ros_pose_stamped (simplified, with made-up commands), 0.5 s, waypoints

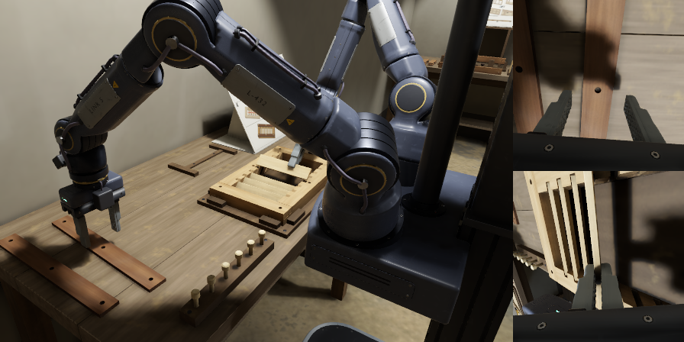R 326 -83 892, 0 71 -71, 0 -71 -71, 6. L 519 402 866, 0 0 -100, -6 -100 0, 60. Base. Camera -97 773 1338, 48 -76 -44, -84 -55 2
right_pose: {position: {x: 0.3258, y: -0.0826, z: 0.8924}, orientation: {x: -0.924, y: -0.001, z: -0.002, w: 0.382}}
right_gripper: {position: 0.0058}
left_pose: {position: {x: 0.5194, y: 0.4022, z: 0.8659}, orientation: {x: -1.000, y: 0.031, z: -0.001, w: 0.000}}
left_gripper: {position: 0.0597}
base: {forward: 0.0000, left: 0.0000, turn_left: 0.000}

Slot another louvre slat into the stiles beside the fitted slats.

right_pose: {position: {x: 0.3252, y: -0.0757, z: 0.8838}, orientation: {x: -0.923, y: -0.001, z: 0.001, w: 0.384}}
right_gripper: {position: 0.0000}
left_pose: {position: {x: 0.5192, y: 0.4021, z: 0.8660}, orientation: {x: -1.000, y: 0.031, z: -0.001, w: 0.000}}
base: {forward: 0.0000, left: 0.0001, turn_left: 0.000}
